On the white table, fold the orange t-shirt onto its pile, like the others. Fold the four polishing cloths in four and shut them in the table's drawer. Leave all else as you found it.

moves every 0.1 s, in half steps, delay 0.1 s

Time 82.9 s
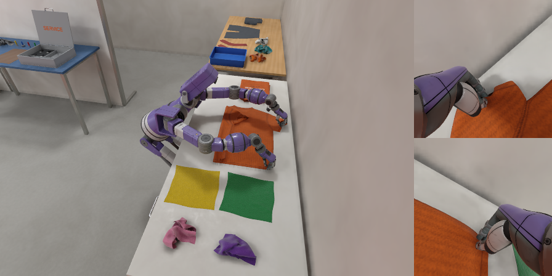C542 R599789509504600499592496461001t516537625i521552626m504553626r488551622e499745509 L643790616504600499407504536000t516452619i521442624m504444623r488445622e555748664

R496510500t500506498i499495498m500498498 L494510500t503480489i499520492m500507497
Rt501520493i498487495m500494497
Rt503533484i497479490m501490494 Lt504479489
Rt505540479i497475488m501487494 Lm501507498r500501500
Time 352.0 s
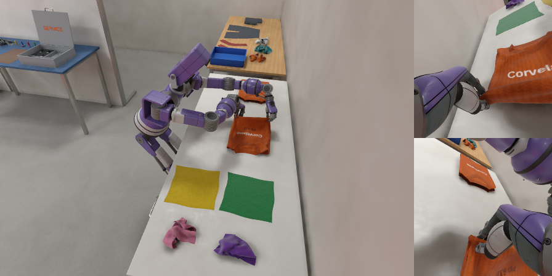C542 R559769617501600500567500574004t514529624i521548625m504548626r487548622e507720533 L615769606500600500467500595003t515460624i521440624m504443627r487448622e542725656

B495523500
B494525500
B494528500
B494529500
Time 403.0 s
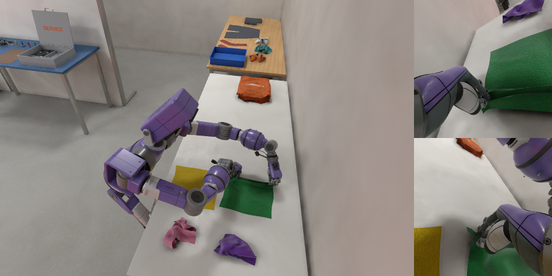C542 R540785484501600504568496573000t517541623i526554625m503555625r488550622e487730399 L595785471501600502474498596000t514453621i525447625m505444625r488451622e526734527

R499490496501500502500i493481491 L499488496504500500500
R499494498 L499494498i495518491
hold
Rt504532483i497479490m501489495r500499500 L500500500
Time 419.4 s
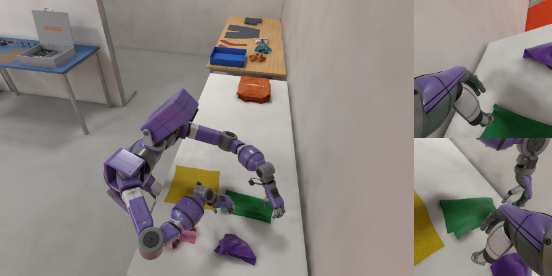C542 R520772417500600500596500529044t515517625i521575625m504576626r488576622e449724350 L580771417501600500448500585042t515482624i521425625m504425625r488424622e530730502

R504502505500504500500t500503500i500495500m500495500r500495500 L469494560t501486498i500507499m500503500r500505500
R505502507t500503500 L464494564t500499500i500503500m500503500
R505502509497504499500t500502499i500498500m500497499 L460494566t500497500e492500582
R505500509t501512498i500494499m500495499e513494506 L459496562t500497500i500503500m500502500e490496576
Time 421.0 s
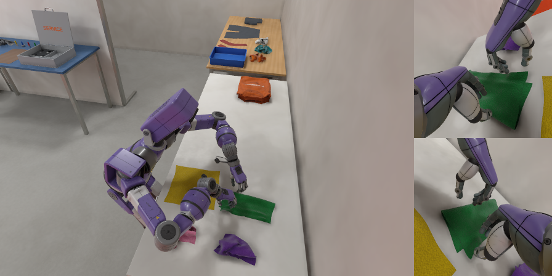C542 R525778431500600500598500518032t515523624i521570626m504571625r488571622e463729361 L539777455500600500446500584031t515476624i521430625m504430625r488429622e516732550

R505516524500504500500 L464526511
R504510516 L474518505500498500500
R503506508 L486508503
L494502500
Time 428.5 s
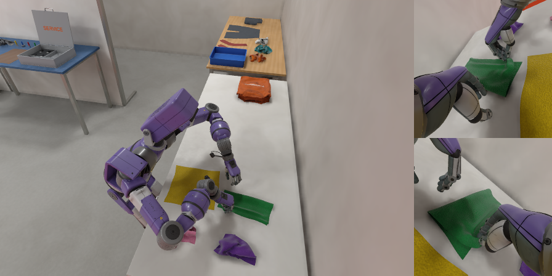C542 R526786430501600500600499496000t515548621i521555626m504548622r488548622e464735364 L535780470500600501445499584031t515476624i521430625m504430625r488429622e506726563

R503486508i498477490
R502490506501500502500
Rm500495498r500499500
Rt505525486i498477489
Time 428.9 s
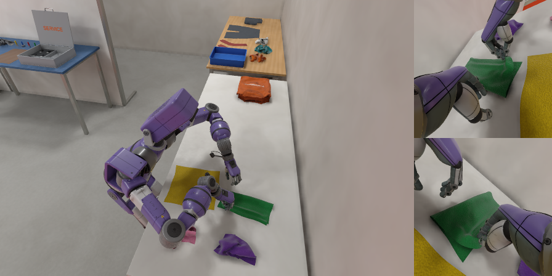C542 R526783432500600500600500497000t515547621i521554626m504548622r488548622e466734365 L535780470500600501445499584031t515476624i521430625m504430625r488429622e506726563

Rt505526486
Rm501495498
hold
R500500500
R499494503t504526485i497476489
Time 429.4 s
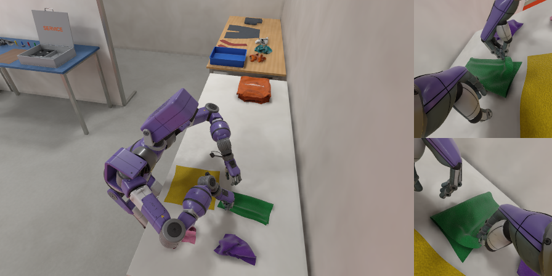C542 R526783432500600500600500497000t515548621i522555626m504547623r488547622e466734365 L535780470500600501445499584031t515476624i521430625m504430625r488429622e506726563

R499488509500498500500
R500482517500496500500
R502476523500494500500m501495497
R504476528499492498500
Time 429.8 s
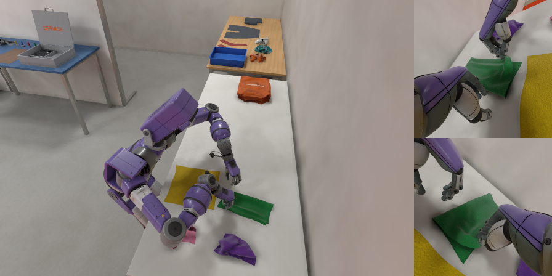C542 R526780434499600500600501499000t515548622i522554626m504547623r488547622e468732367 L535780470500600501445499584031t515476624i521430625m504430625r488429622e506726563

R505478530499494498500
R505482532500494500500
R506486534500494500500
R509490537500494500500
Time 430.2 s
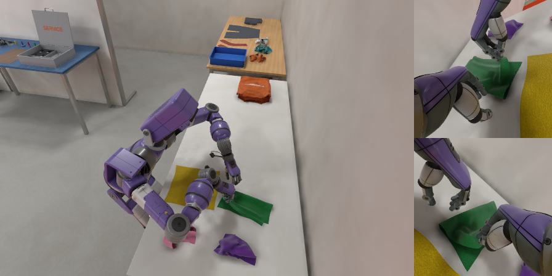C542 R527776441500600500600500504000t515548622i522554626m505547623r488547622e472730371 L535780470500600501445499584031t515476624i521430625m504430625r488429622e506726563

R509492535500494500500
R508496527
R505498519502498499500
hold
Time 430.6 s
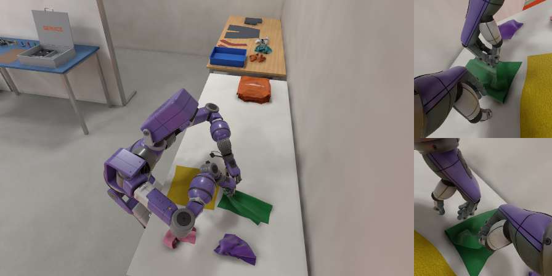C542 R529774447500600500600500507000t515548622i522554626m505547623r488547622e476730375 L535780470500600501445499584031t515476624i521430625m504430625r488429622e506726563

hold
R500500500
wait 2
R499502496
R495504493500502500500
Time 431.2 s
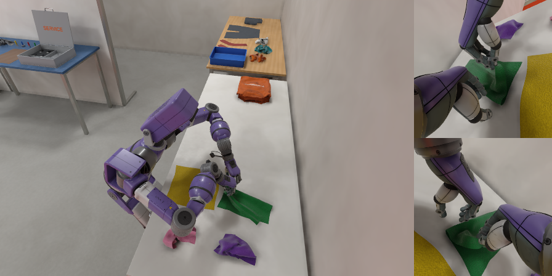C542 R529774448500600500600500507000t515548622i522554626m505547623r488547622e476730375 L535780470500600501445499584031t515476624i521430625m504430625r488429622e506726563

R493508488500504500500
R492512484500506500500
R491514480500508500500
R490516478498508501500
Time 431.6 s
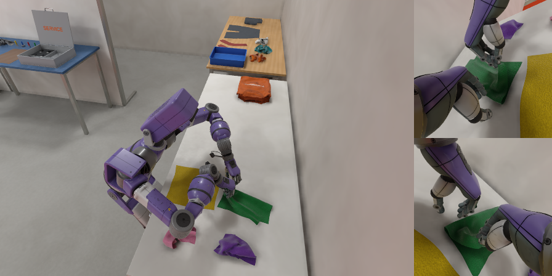C542 R527777444500600500600500503000t515548622i522554626m505547623r488547622e474731373 L535780470500600501445499584031t515476624i521430625m504430625r488429622e506726563

R488518479498508501500
R489520481500508500500
R489522483500508500500
R490522484501508502500
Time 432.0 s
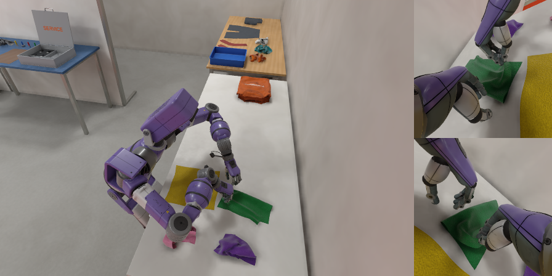C542 R525781440500600500600500497000t515548622i522554626m505547623r488547622e471734371 L535780470500600501445499584031t515476624i521430625m504430625r488429622e506726563

R490524484500508500500
R490524484500508500500
R491522488500508500500
R492520490500508500500
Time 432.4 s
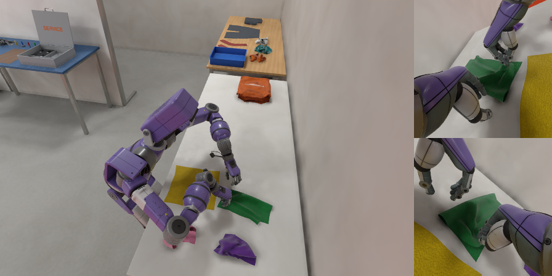C542 R523786437500600500600500491000t515548622i522554626m505547623r488547622e469736369 L535780470500600501445499584031t515476624i521430625m504430625r488429622e506726563

R493516494
R496512495500502500500
R499506496500502500500
R499502498
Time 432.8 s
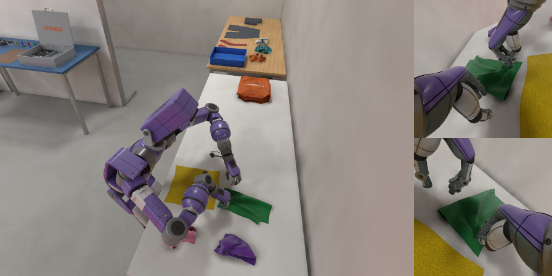C542 R522788436500600500599500489000t515548622i522554626m505547623r488547622e468738369 L535780470500600501445499584031t515476624i521430625m504430625r488429622e506726563

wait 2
Rt503522488i498480490m500497498r500502500
Rt501503497i499494496m500508501r499511501
Rt500481503i500510500m499515502r499520500
Rt500473504i500516500m499520503r500521500
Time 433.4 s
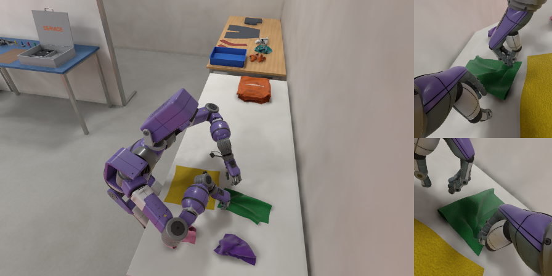C542 R522788436500600500599500488000t515549621i521556626m505550622r487553622e468738369 L535780470500600501445499584031t515476624i521430625m504430625r488429622e506726563

Rt500470504i499517499m499516502
Rt500485501i500510499m500511501r501507499
Rt500496499i500503499m500506500
Rt500501500
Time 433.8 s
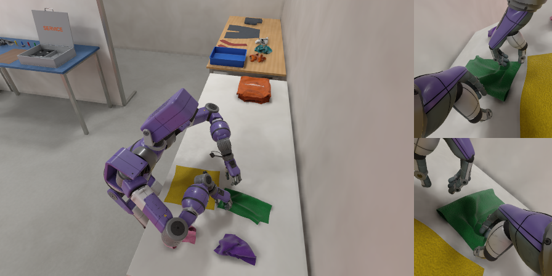C542 R522788436500600500599500488035t515521625i521572625m504569625r488571622e468738369 L535780470500600501445499584031t515476624i521430625m504430625r488429622e506726563

hold
hold
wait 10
R500498500
R500494500500498500500
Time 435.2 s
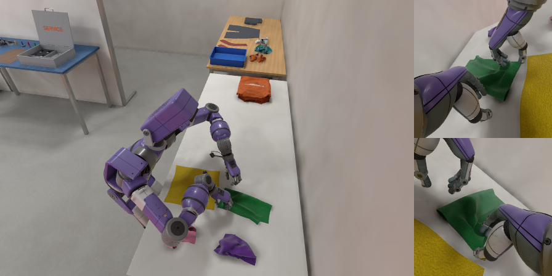C542 R522788436500600500599500488035t515522625i521572625m504572625r488571621e468738369 L535780470500600501445499584031t515476624i521430625m504430625r488429622e506726563

R500488500500494500500
R500482500500492500500
R500480500500492500500
R500480500500494500500
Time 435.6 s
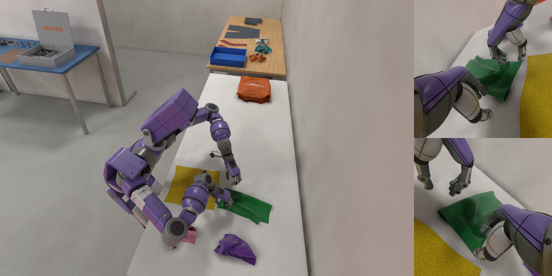C542 R522785436500600500600500493035t515522625i521572625m504572625r488571621e468736368 L535780470500600501445499584031t515476624i521430625m504430625r488429622e506726563

R500480500500494500500
R500482500500492500500
R500486500
R500492500
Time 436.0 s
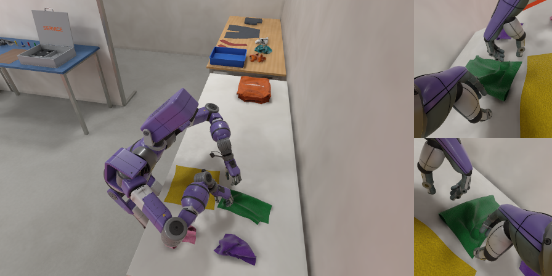C542 R522781436500600500600500498035t515522625i521572625m504572625r488571621e467733366 L535780470500600501445499584031t515476624i521430625m504430625r488429622e506726563

R500496500500498500500
hold
hold
hold
R500500500501500502500 L508496493500502500500t500498500i500501500r500502500
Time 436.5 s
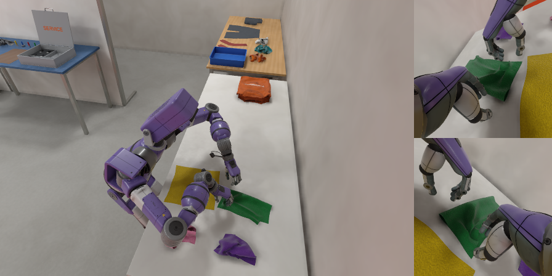C542 R522781436500600500600500499035t515522625i521572625m504572625r488571621e467733366 L535780470500600501445499584031t515476624i521430625m504430625r488429622e506726563

R497502499 L519492487500504500500t501491498i500505499m500502499
R495502498500500504500 L530486478500504500500t500497500i500501500m500501500
R491504499500500506500 L538482469499506498500t501491498i500505499m500503499
R491504499500500506500 L545480460499508498500t500502501i500499501m500499501
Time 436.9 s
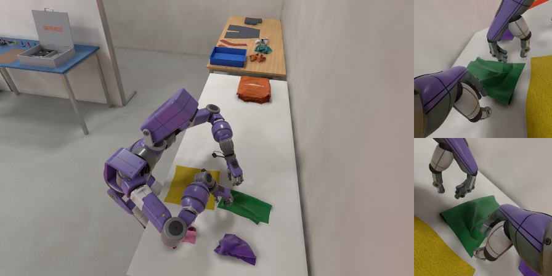C542 R521781436498600500600502499035t515522625i521572625m504572625r488571621e467733366 L540778466500600501447499585024t515471623i521433625m504431625r488431622e510728559

R490504497501500508500 L547482455500508500500t500504501m500500501
R492504496501500508500 L547490449498506501500
R494504496500500506500 L544498445499504498500i500499500
R492506496500500504500 L541500442499504498500
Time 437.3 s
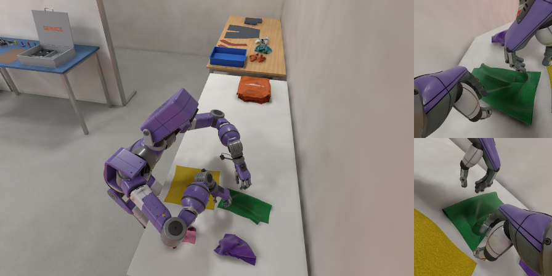C542 R519782435492600500600508499035t515522625i521572625m504572625r488571621e467732366 L550776456499600500452500588027t515474624i521432626m504431626r488431622e517732547

R492504495 L540500436500504500500
R492506495500500504500 L539502432500504500500e532506431
R494506496 L536502431499504498500
R497506497500500504500 L531502433499504498500
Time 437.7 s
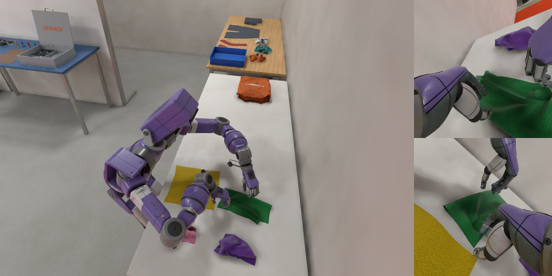C542 R517783434489599500599511499035t515522625i521572625m504572625r488571621e466733365 L558776442499600500455500589028t515475624i521432625m504431626r488431622e524734533

R495506498500500504500 L528504430499504498500
R497506497500500504500 L523504430499504498500
R499508498501500504500 L520504433
R500510500 L514510433500502500500
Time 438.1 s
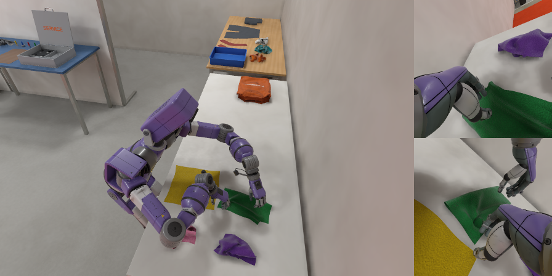C542 R516784434486599500599514498035t515522625i521572625m504572625r488571621e466733365 L564777428500600500458500591028t515475624i521432625m504431626r488431622e528735517

R498510501 L510518435500502500500
R499510498 L506524440500502500500
R500510500 L502526448
R500508500 L501522461
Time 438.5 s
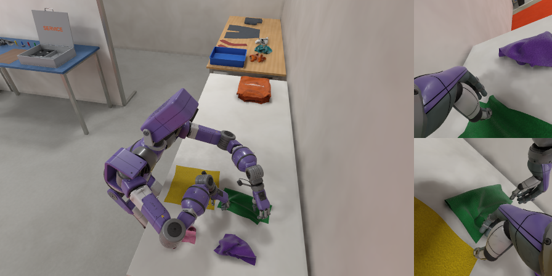C542 R516786434486599500599514499035t515522625i521572625m504572625r488571621e466734365 L566781414499600501459499591028t515475624i521432625m504431626r488431622e528737503

R500506500 L499516473499502498500
R500504500 L500508487
hold
hold
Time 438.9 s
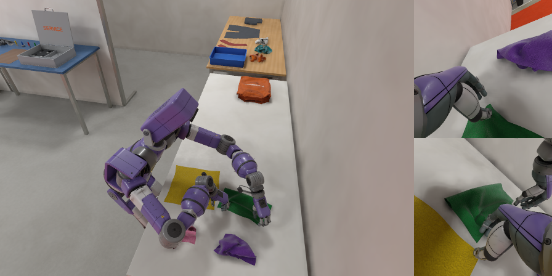C542 R516788434486599500599514499035t515522625i521572625m504572625r488571621e466735365 L566783409500600500460500592028t515475624i521432625m504431626r488431622e527738499

hold
L500504500
R498500501 L500506500
L501512502501498502500
R496502500 L501516502
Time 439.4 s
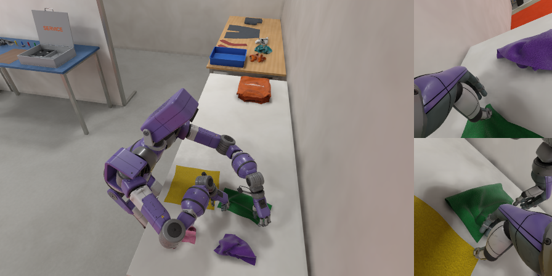C542 R516788434486599500599514499035t515522625i521572625m504572625r488571621e466735365 L566784409500600500460500592028t515475624i521432625m504431626r488431622e527738500

R496502500 L500520500
R496502500 L500518500502500499500
R496502501 L501514502
L500510500
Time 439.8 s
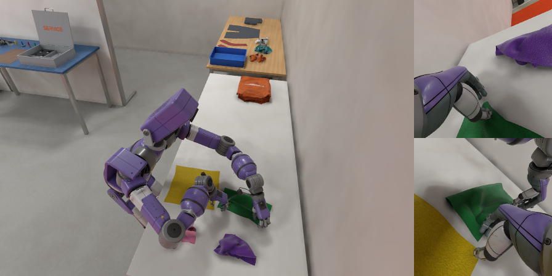C542 R515788434486599500599514499035t515522625i521572625m504572625r488571621e465735365 L566788410499600501459499591028t515475624i521432625m504431626r488431622e526740499

hold
hold
hold
R500502500
R498504501
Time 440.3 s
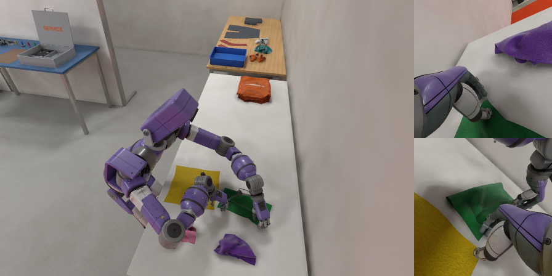C542 R515788434486599500599514499035t515522625i521572625m504572625r488571621e465735365 L566789410499600501459498591028t515475624i521432625m504431626r488431622e526740499

R498506501
R500506500
R500506500
R497506499i500500501
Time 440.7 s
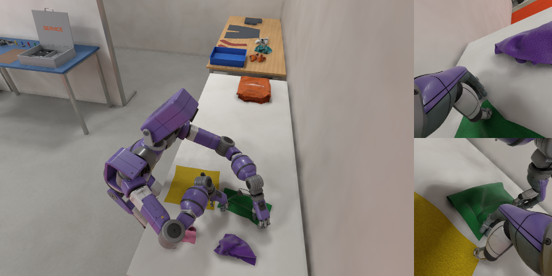C542 R515789434486599500599514499035t515522625i521571625m504572625r488571621e465735365 L566789410499600501459498591028t515475624i521432625m504431626r488431622e526740499

R497506499i500500501
hold
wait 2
L500502500
L500504500
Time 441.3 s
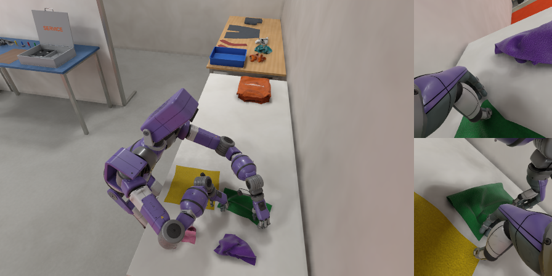C542 R515789434487599501599513499034t515522625i521571625m504572625r488571621e465736365 L566789410499600501459498591028t515475624i521432625m504431626r488431622e526740499

Ri500501500 L500506500
L500508500
L500508500
L501508502
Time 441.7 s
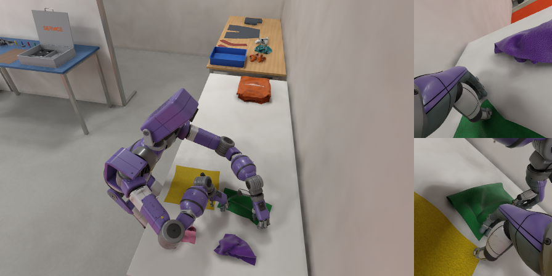C542 R515789434487599501599513499035t515522625i521571625m504572625r488571621e465736365 L566790410500600501459499591028t515475624i521432625m504431626r488431622e526740499

hold
L503510501
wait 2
Ri501501501 Lt500497500i500503500m500503500r500503500
Lt500495500i500505500m500506500r500505500
L501508502i500505500r500505500
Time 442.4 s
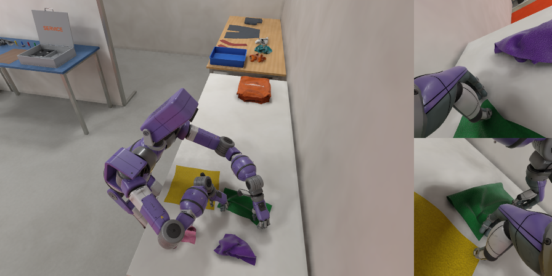C542 R515789434487599500599513499035t515522625i521571626m504572625r488571621e465736365 L566790410499600501459498591026t515475624i521434625m504434626r488433622e526740498

R498508501499500503500 Lt500495500i500505500m500505500r500505500
Ri500501500 Lt500494500r500503500
R498506501 Lt500496499m500501499r500506500
Lt501491498i500504499m500503499r500507500
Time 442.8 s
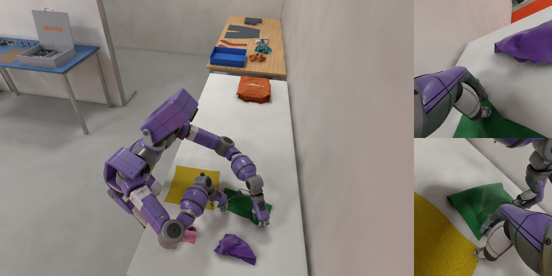C542 R515789434487599500599513498035t515522625i521571625m504572625r488571621e465736365 L566790410499600502459498591017t515471625i521439625m504439625r488439622e526740499

Lt500497500i500501500m500501500r500501500
Lt500499500m500499500
Lt500495499i500502500m500501500r500502500
Lt501492498i500505499m500502499r500505500
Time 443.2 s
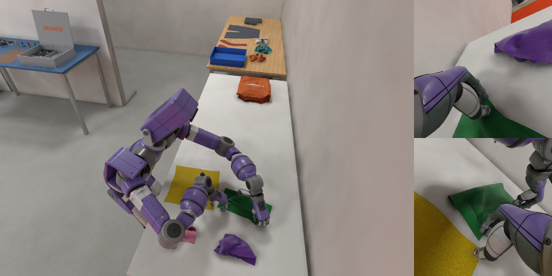C542 R515789434487599500599513498035t515522625i521571625m504572625r488571621e465736365 L566790410499600502459498591014t515469624i521440625m504439625r488441622e526740499

Lt501490497i500506498m500503499r500505500
L500508500498500501500t502481493i499510496m500505498
L502508499t503472488i499515494m500508497
Ri500501500 L502508499497500499500t503472486i499514493m500508496
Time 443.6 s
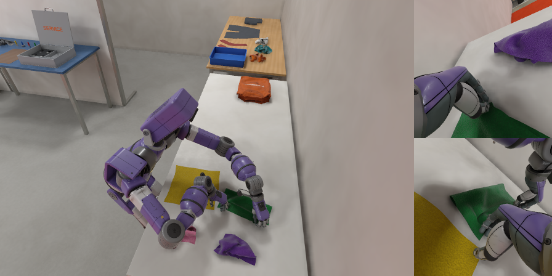C542 R515789434487599500599513498035t515522625i521571625m504572625r488571621e465735365 L566790410499600501459499591000t516459621i521446624m504444623r488446622e526741499

Li499515493r500501500
Lt503474486i499517492m501507497r500502500
hold
Lt504474487i501518492r500502500
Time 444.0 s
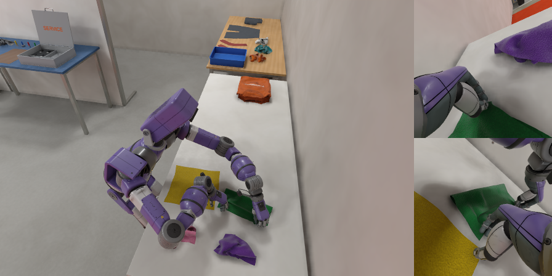C542 R515789434487599500599513498035t515522625i521572625m504572625r488571621e465736365 L566790409500600500459500591000t515458621i518445624m504446623r488447622e526741499

Ri500500501 L501510502i502519492
hold
L501510502t504473486m500507497r500501500
R499508498 Li502520491m500508497r500501500
hold
Lt505472485r500501500
